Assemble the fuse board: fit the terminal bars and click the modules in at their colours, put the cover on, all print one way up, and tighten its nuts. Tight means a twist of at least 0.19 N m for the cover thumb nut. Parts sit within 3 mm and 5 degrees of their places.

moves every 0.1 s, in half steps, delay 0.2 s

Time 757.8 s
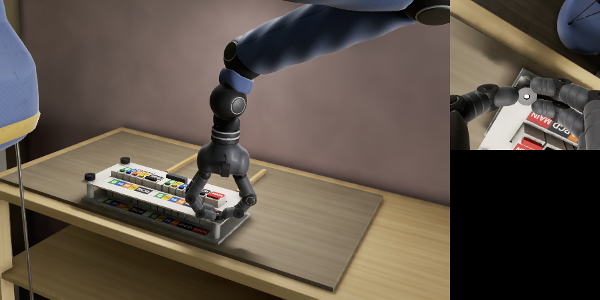C519 R508630508500600500400500505014t500481658i515515660m485520660e573497437

hold
hold
R497496505t500512493i500493495m500485493
Rt500504498i500498499m500495498
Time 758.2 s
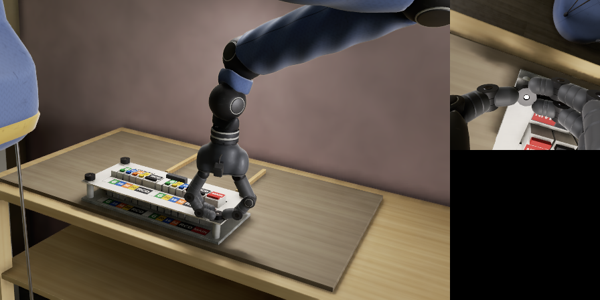C519 R508630508500600500402500518013t500481658i515513659m485520660e573498436

Rt500499500i500501500m500501500e499496502
R497496505t500498500i500503500m500502500
Rt500497500i500504500m500504500
Rt500496500i500505500m500505500
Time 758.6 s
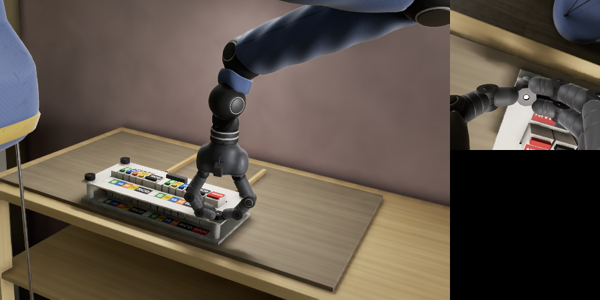C519 R508630508500600500402500518014t500480658i515513659m485520661e573497437

Rt500494501i500510501m500503500
Ri500512501
Rt500499500i500509501
Ri500502500
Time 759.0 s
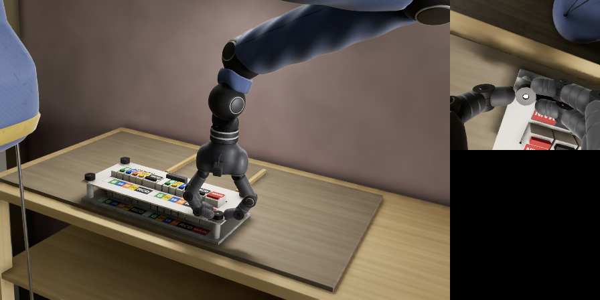C519 R507630509500600500402500519024t500475658i515518659m485525661e573497438

Rt500501500
Ri500498500
hold
hold
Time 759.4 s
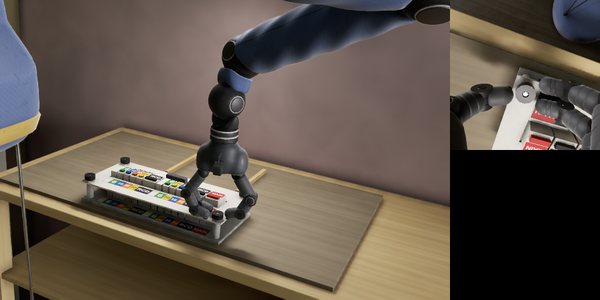C519 R507630509500600500402500519029t500474658i515526660m485525661e573497438

hold
R497488498t500491500i500508500m500508499
R497478498t500487505i500515508m500516508
R498462499t500487508i500513508m500514508
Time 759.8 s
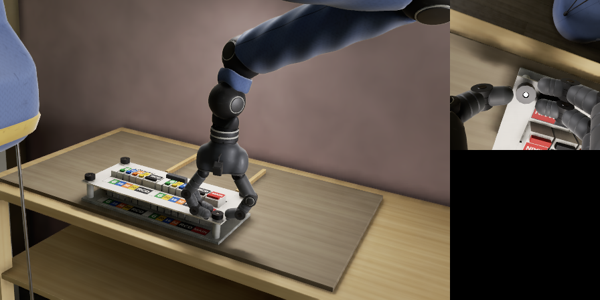C519 R507630509500600500402500519029t500474659i515525660m485525661e573497438

R497448501i500509507m500509507
R497434498
R498426499e501476474
R496424499t500499501e498474474
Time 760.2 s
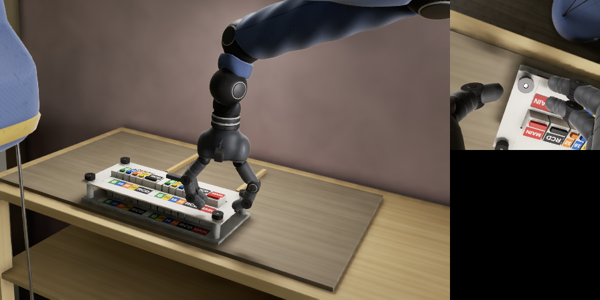C519 R508621509500600500402500519058t500459666i515540668m485540669e573495435

R496426499t500499500e498476477
R496434499t500500499
R497442501t500499500
R497458501
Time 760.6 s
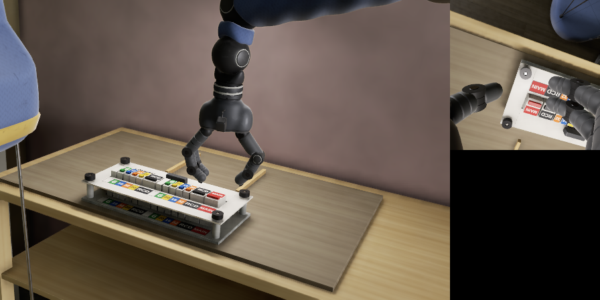C519 R508607509500600501402500519060t500458668i515540669m485541669e572489430

R497474501
R496486499
hold
hold
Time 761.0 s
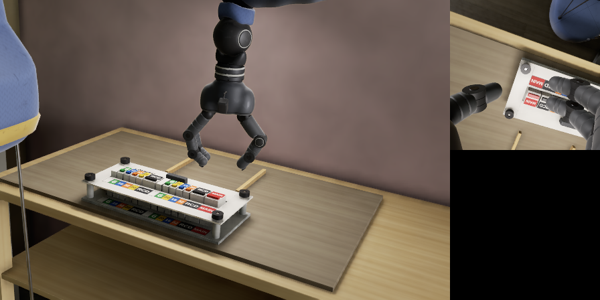C519 R508597509500600500402500519060t500458667i515540669m485541669e572487428

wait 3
R497498501
hold
hold
R496496499
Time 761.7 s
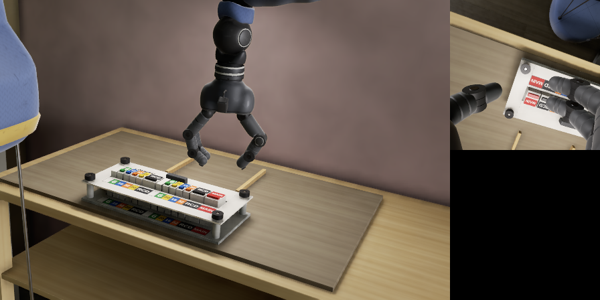C519 R508597509500600500402500519060t500458667i515540669m485541669e572486429

hold
hold
hold
hold
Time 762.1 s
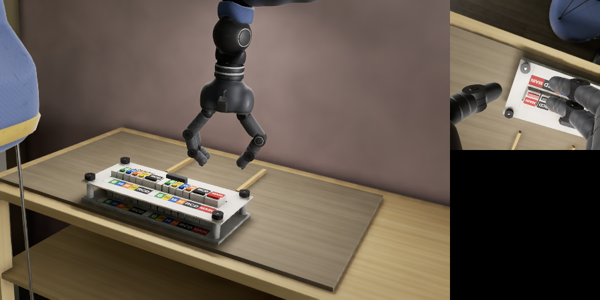C519 R507597509500600500402500519060t500458667i515540669m485541669e572486429

hold
hold
hold
hold
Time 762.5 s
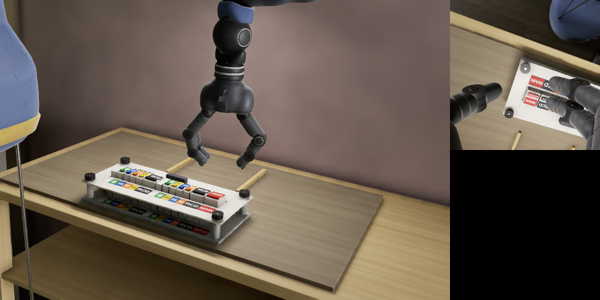C519 R507597509500600500402500519060t500458667i515540669m485541669e572486429

done
